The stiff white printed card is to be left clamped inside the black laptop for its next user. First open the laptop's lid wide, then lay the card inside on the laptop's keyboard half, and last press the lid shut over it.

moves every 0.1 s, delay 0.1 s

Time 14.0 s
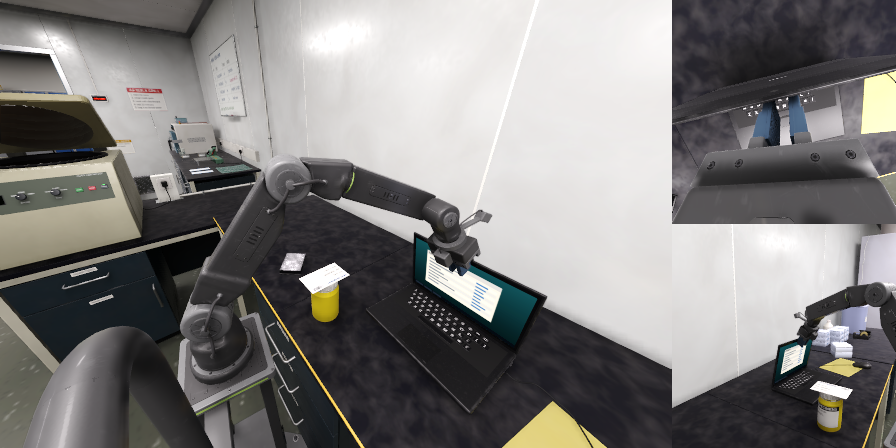C527 R583591367550585516549487414015

R537506525503499498500
R536510524503500497500
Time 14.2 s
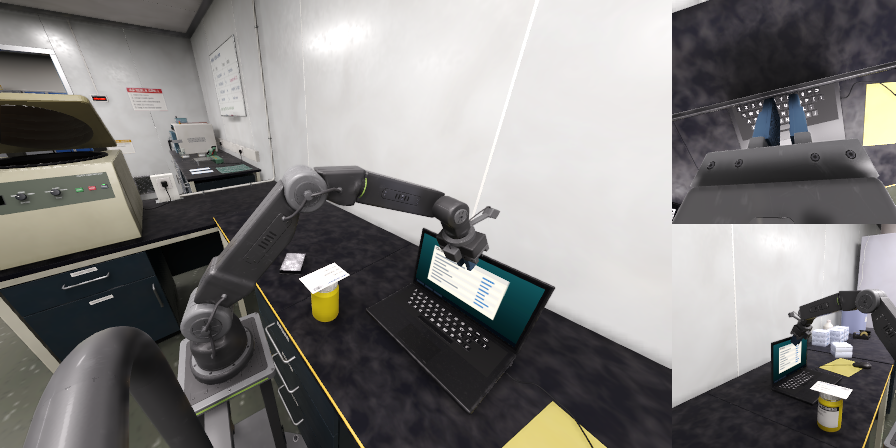C527 R591591373551584518550488414015

R530510520
R523508516501500498500
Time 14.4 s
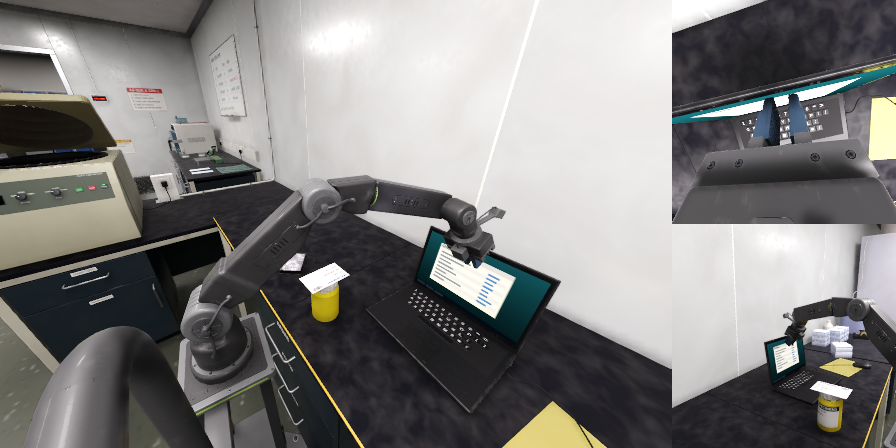C527 R599594378552583520550489414015

R514505510
R506502504
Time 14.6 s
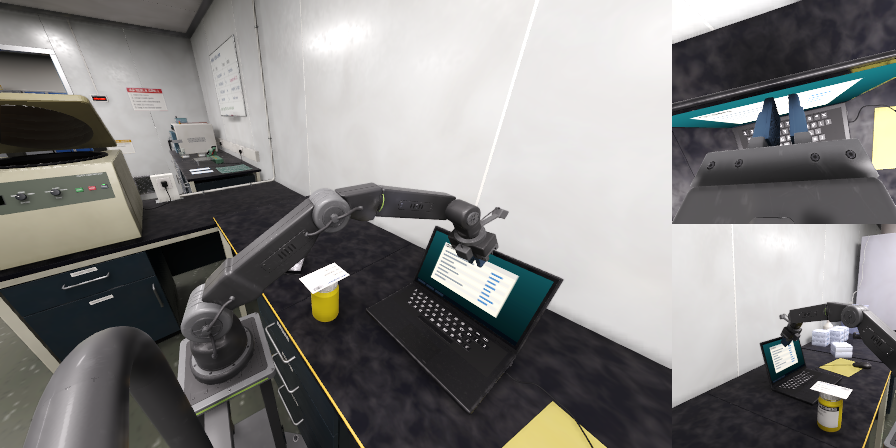C526 R600596380553582519549489413015

hold
hold
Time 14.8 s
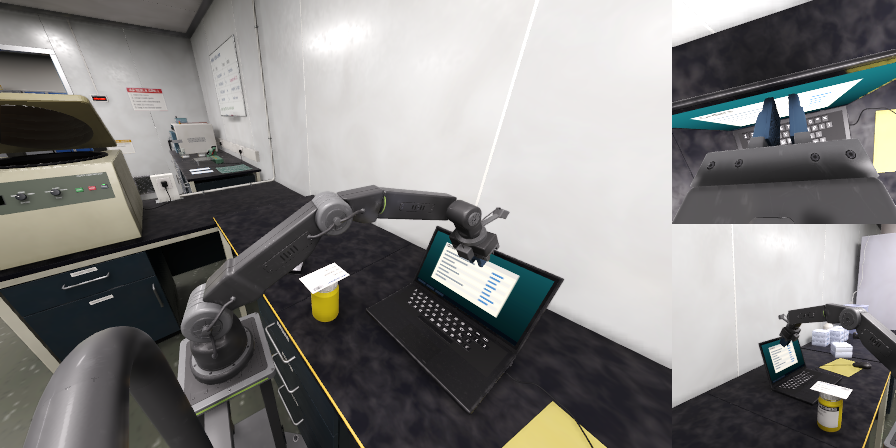C527 R604595381553582520550489414015

R499499500
R491495499
R481490498499500502540
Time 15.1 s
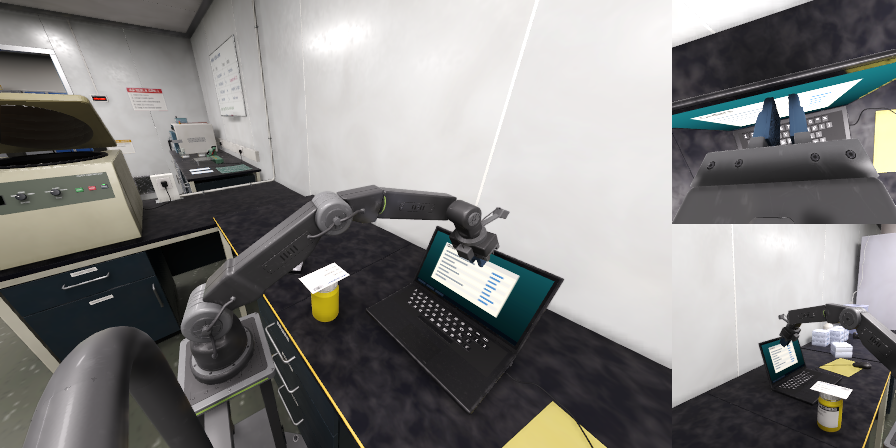C527 R603595381553582520550489414015

R468489498498499504540
R456491499497499506540
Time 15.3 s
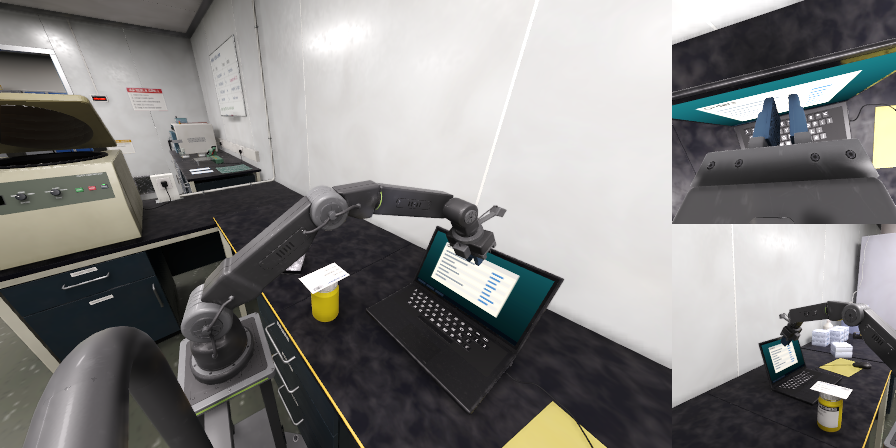C527 R600593381553583520550489414015

R449493499496499508540
R446496500496498509540
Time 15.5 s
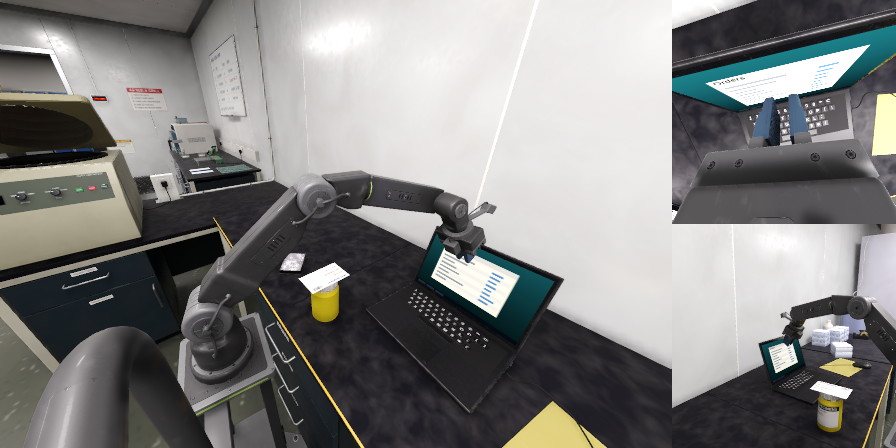C527 R590591381549585518551489415015

R445499501496498510540
R445500502495498510540
